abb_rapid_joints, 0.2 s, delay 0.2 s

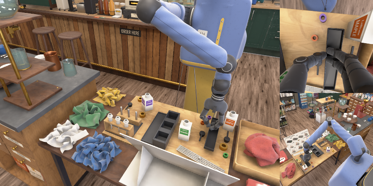R joints 106 3 -117 107 -60 7 102, 619 149 63, 0 0 -100, -1 100 0, 0, tips 0 -10 176, 15 8 177, -15 8 177. Torso joints 644. Base. Camera 1486 166 803, -74 -38 -56, -45 89 -1
MoveAbsJ [106.0,2.7,-117.4,107.1,-60.2,7.4,101.8], vmax, fine, tool0;
g_MoveTo 0.0;
Set_thumb [0.0,-10.4,175.7];
Set_index [15.2,8.5,177.0];
Set_middle [-15.2,8.4,177.0];
Set_torso [643.9];
Set_base [0.0,0.0,0.0];

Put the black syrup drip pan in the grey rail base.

MoveAbsJ [113.3,9.2,-115.3,111.9,-62.1,13.3,100.3], vmax, fine, tool0;
Set_thumb [0.0,18.6,158.2];
Set_index [15.2,-12.3,166.2];
Set_middle [-15.2,-12.5,166.0];
Set_base [-0.1,0.0,0.0];
